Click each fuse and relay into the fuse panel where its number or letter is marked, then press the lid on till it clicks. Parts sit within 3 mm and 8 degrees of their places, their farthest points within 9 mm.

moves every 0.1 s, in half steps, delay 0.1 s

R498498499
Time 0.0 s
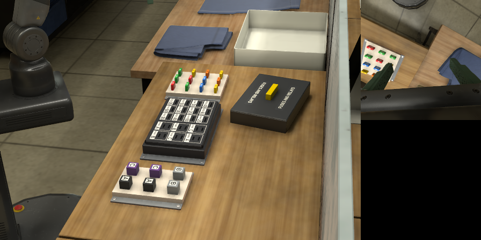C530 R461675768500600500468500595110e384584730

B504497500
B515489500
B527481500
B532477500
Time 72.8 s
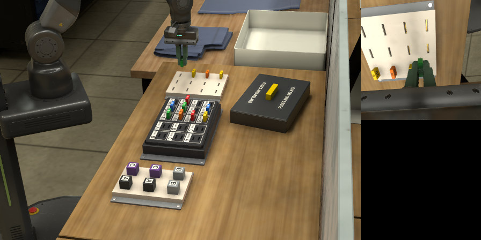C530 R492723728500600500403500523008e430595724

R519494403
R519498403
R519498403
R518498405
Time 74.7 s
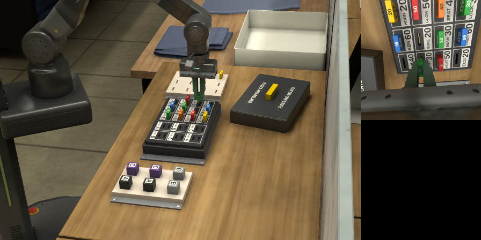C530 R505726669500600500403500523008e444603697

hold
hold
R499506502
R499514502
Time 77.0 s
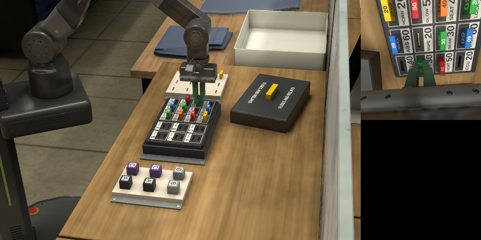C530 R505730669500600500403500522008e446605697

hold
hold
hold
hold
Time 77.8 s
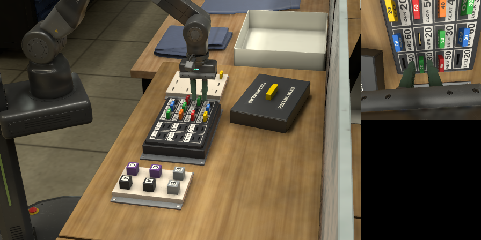C530 R505726669501600499403501522022e444603697

R494468572
R495482596
R493494608
R492500610
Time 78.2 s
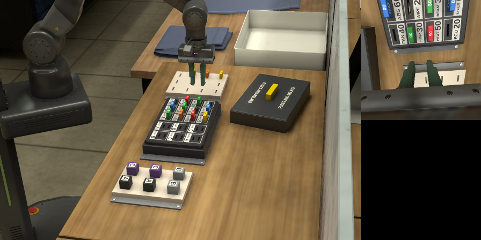C530 R505721684501600499403501522022e439599705

R492500610
R492498610
R492500610
R492506610
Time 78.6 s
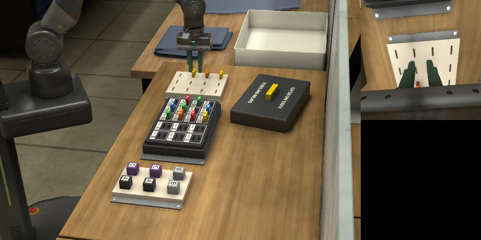C530 R503721708501600499403501522022e437597717

R492518605
R494536597
R495552571
R497560535
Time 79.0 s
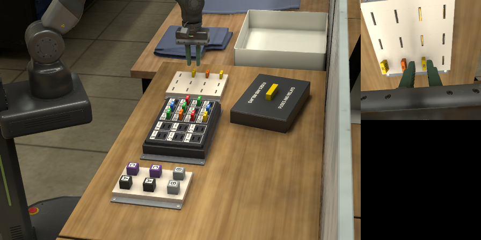C530 R502727734501600499403501522022e437600729

R499550511
R499532502
R498516499
hold
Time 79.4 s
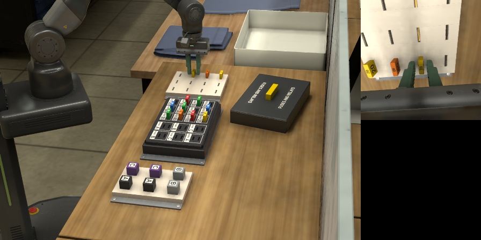C530 R502736737501600499403501522022e443605733

hold
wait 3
R499500497
hold
hold
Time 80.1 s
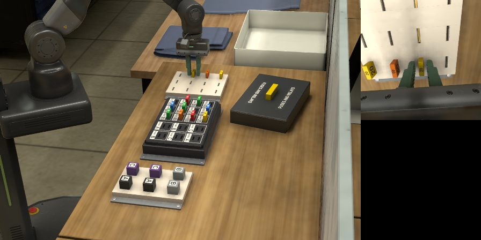C530 R502737736501600499403501522022e444606733

hold
R498498499500500500478
hold
hold
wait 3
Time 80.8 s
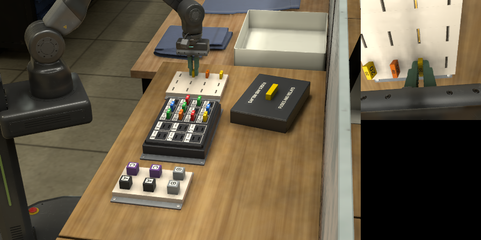C530 R502737736501600499403501522008e444606733

R500490500
R500476500
R499458493
R498440478
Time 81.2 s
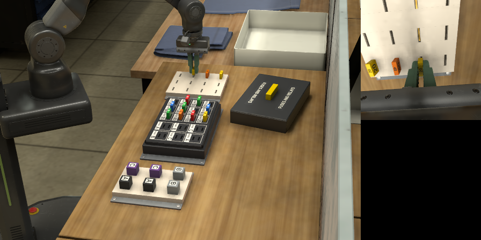C530 R502734736501600499403501522008e443605733

R497434452
R499440424
R499456403
R499472394
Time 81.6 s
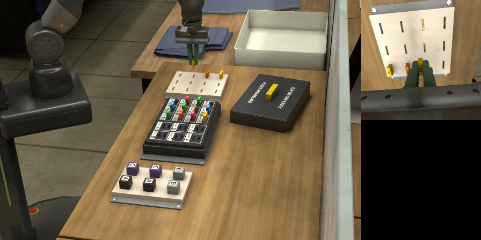C530 R502722726501600500403501522008e436598725

R498486392499500502500
R498492392
R498496392
R498498392
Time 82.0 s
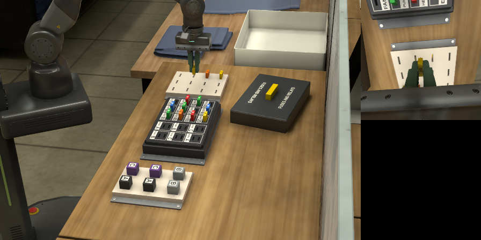C530 R502718699500600500402500522008e435596714

R498498392
R498498392500502500500
R498502392
R499510394
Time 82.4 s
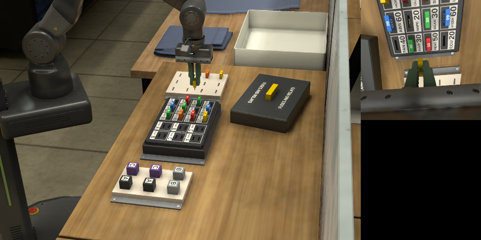C530 R502718675500600500403500523008e437598702

R498520412
R498530442
R499528472
R499520490
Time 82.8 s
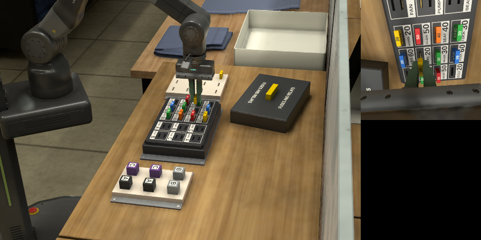C530 R502723658500600500403500523008e441602692

R498512499
hold
hold
hold
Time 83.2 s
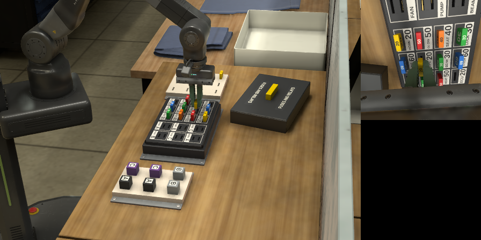C530 R503726657500600500403500523008e443604691

hold
hold
R496498503
R495498504
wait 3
R497506501
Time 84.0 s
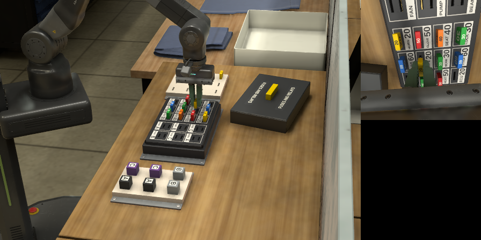C530 R502725658500600500403500523008e443604691

R497516501
R497518501
R497518501
R499522502
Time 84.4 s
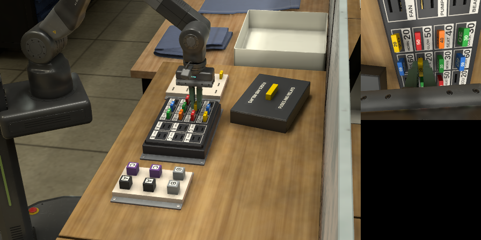C530 R502728657500600500403500523008e444605691

R499522502
R499526502
R499526502
R499526502
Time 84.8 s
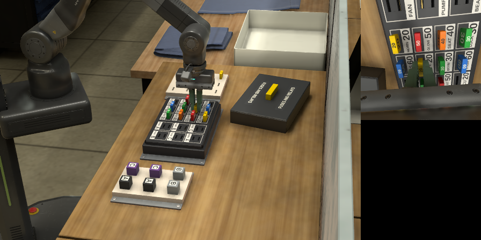C530 R502730657500600500403500523008e446606691

hold
R499514502
R497500501
R497496501
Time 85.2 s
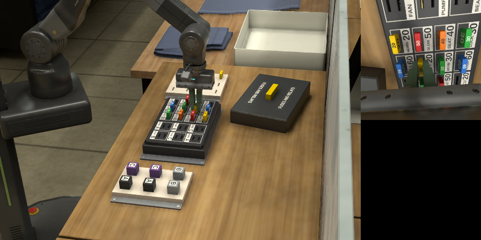C530 R502730657500600500403500523008e446606691

hold
hold
R499496502500500500514
hold
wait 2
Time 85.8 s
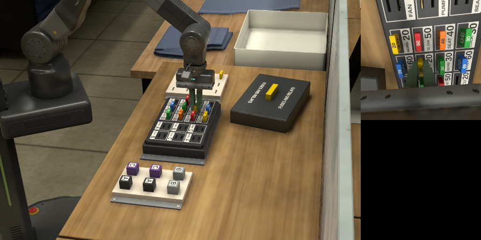C530 R502729657500600500403500523014e445605691

hold
hold
R496490503
R496476503
R498464515
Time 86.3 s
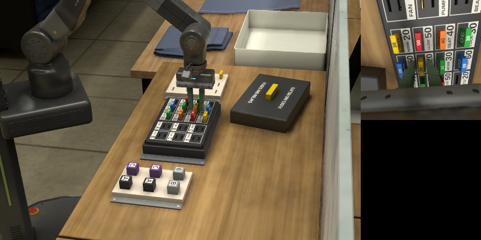C530 R502729657500600500403500523022e445605691

R505460541
R507468570
R511484593
R514494604
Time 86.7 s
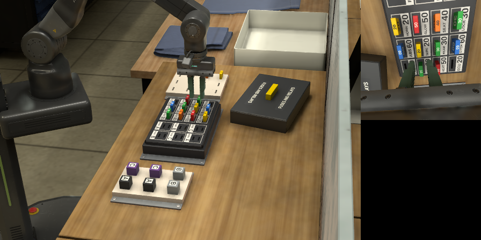C530 R504721666500600500403500523022e441601696

R514498606
R514498606
R514498606
R514498606
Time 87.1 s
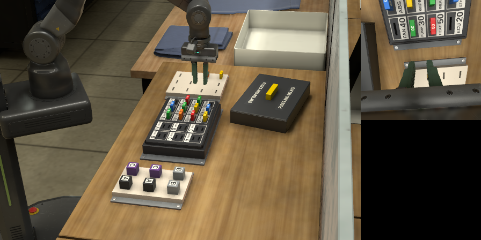C530 R507721686500600499403500523022e441600708

R513498605
R513502605
R513506605
R513520601
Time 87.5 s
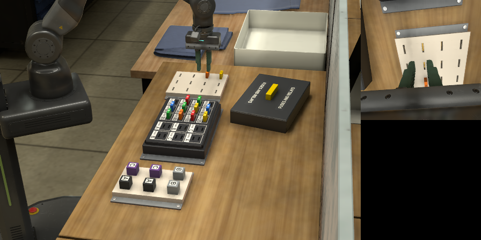C530 R510721710500600499403500523022e441601719

R513540592
R511552568
R504558534
R500550509
